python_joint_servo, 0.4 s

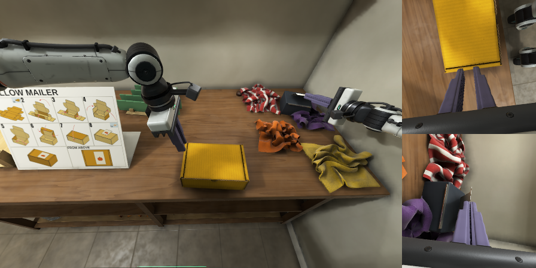R joints 69 63 -90 62 7 14 -1, 715 -472 140, 92 23 -33, 36 -11 93, 0. L joints 102 31 -102 104 100 -72 -22, 442 62 151, 2 -18 -98, -100 5 -3, 18. Torso joints 379. Base. Head 0 49. Camera 148 0 535, 66 0 -75, 0 -100 0
right.servo_j([1.197, 1.095, -1.569, 1.087, 0.115, 0.237, -0.010])
right.gripper.move(0.000)
left.servo_j([1.772, 0.535, -1.779, 1.807, 1.753, -1.256, -0.384])
left.gripper.move(0.018)
torso.move(0.379)
base.move(0.000, 0.000, 0.000)
head.move(0.001, 0.850)

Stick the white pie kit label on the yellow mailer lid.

right.servo_j([0.992, 1.232, -1.336, 1.455, 0.137, 0.049, -0.122])
head.move(0.004, 0.849)
